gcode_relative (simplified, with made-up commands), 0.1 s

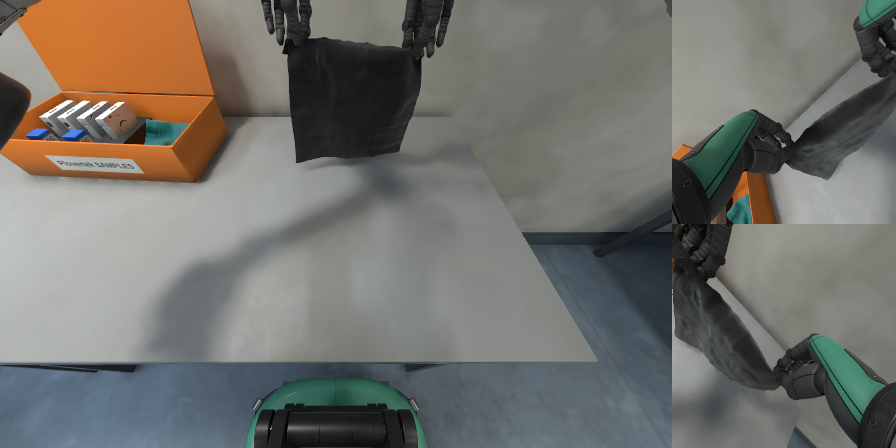R 664 -138 237, -2 -2 -100, 97 24 -3, 0, tips 15 46 122, 24 54 126, 3 53 125, -13 47 121, -27 49 109. L 667 67 253, 0 2 -100, -99 16 1, 0, tips 18 -48 121, 25 -56 126, 4 -51 124, -13 -50 122, -27 -52 110. Base. Head 0 38. Camera 197 0 369, 60 0 -80, 0 -100 0

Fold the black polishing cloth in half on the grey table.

T1 G91 G1 X-3.3 Y0.1 Z-5.3 A0.5 B0.0 C0.5 S0.0
T2 G91 G1 X-3.8 Y-0.9 Z-4.9 A-0.5 B0.0 C0.0 S0.0
